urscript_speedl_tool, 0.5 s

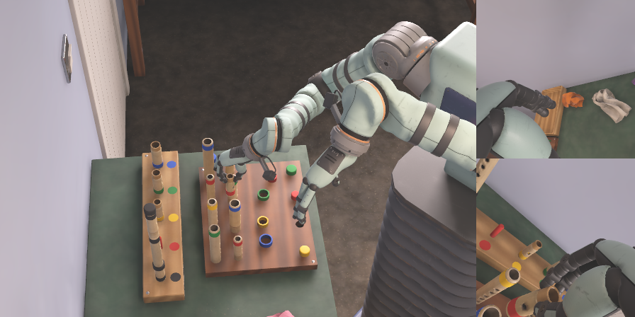R -32 1472 1167, -5 100 6, -98 -6 17, 11, tips 13 27 104, 21 50 105, 6 52 106. L 127 1072 803, 0 100 0, 69 0 73, 81, tips 13 10 103, 18 -89 104, 3 -90 105. Base. Camera 1668, -1 77 64, 100 1 0

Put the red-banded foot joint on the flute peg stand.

speedl(in_tool([0.134, 0.219, -0.005, -0.04, 0.07, -1.01]), a=5) # right
rq_move(255) # right
set_thumb([0.000, 0.000, 0.000]) # right
set_index([0.000, 0.000, 0.000]) # right
set_middle([0.000, 0.000, 0.000]) # right
speedl(in_tool([-0.001, 0.000, 0.000, 0.00, 0.00, 0.00]), a=5) # left
rq_move(0) # left
set_thumb([0.000, 0.000, 0.000]) # left
set_index([0.000, 0.000, 0.000]) # left
set_middle([0.000, 0.000, 0.000]) # left
set_base([0.000, 0.000, 0.000])
